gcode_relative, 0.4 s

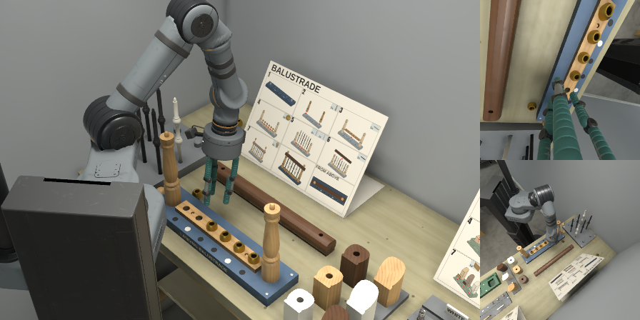R 349 -171 962, -15 12 -98, -91 -40 9, 45. Base. Camera -885 -385 2083, 78 9 -63, 11 -99 -1

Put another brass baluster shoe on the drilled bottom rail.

G91 G1 X72.5 Y36.3 Z-14.9 A-6.9 B3.0 C-38.6 S44.7
